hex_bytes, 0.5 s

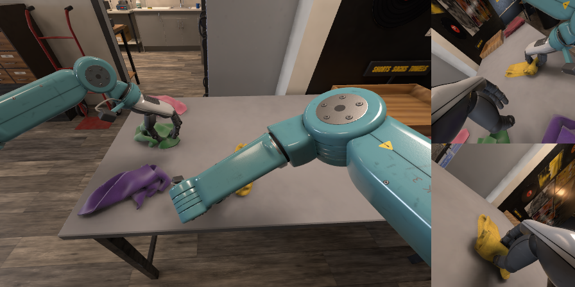R 66 433 301, 29 91 30, 64 -42 64, 11, tips 15 34 124, 22 60 126, 4 60 125. L -147 326 384, 0 100 0, -89 0 -46, 26, tips 15 -26 124, 21 -67 125, 4 -67 125. Base. Head 0 43. Camera 1279, 0 68 73, 100 0 0

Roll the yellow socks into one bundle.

8168EA704AF8849735FFF7F87DD8077FA81580B800800800800800800800800800BAD800800800800800800800800800800800800800800
